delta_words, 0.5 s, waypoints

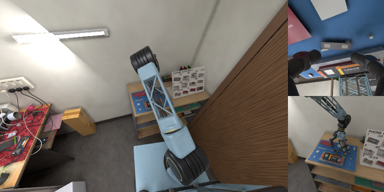R 83 802 715, -5 94 -34, 99 0 -15, 58, tips 0 -42 165, 30 125 157, 0 40 167, -30 125 157. Camera 852, 0 75 66, 100 0 0

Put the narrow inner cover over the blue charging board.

R right 1 down 23 away 1 tipaway 0 close 1t500500500i500500500m500500500r500501500
